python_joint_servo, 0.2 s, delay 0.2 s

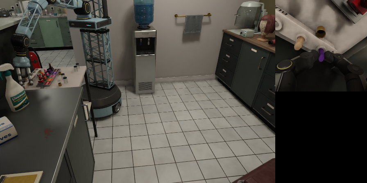R joints -7 70 7 57 -21 41 -42, 990 138 914, 25 -8 -97, 40 91 3, 10, tips 0 -18 176, 30 125 157, 0 16 178, -30 123 158. Torso joints 660. Base. Camera 1719 1396 1486, -78 -37 -50, -41 91 -2
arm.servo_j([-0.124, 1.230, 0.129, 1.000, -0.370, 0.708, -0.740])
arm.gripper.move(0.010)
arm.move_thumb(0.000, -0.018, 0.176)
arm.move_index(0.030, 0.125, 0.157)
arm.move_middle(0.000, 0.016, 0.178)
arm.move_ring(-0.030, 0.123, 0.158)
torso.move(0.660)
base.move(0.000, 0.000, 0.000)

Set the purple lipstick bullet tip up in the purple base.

arm.servo_j([-0.123, 1.222, 0.130, 1.007, -0.370, 0.708, -0.740])
arm.gripper.move(0.000)
arm.move_thumb(0.000, 0.011, 0.161)
arm.move_index(0.030, 0.116, 0.164)
arm.move_middle(0.000, -0.025, 0.153)
arm.move_ring(-0.030, 0.115, 0.165)
